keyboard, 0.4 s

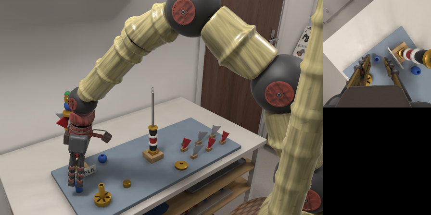R -270 610 719, -17 98 0, -5 -1 100, 44. Base. Camera 1471, 0 44 90, 100 -1 0

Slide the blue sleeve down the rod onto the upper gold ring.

> f15
